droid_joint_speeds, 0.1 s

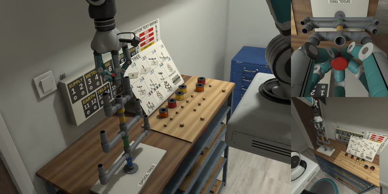R joints -23 14 100 0 67 -17, 531 197 422, 0 0 -100, 78 63 0, 20, tips 0 -18 146, 17 -6 146, 11 14 147, -10 15 146, -17 -5 147. Torso joints 861. Base. Camera 12 757 767, 51 -70 -50, -84 -54 -10

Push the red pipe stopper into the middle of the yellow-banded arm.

[-0.04, 0.11, 0.07, -0.07, -0.14, 0.07, 0.97, 0.000, 0.000, 0.000, 0.000, 0.000, 0.000, 0.000, 0.000, 0.000, 0.000, 0.000, 0.000, 0.000, 0.000, 0.000, 0.000, 0.000, 0.000, 0.00]
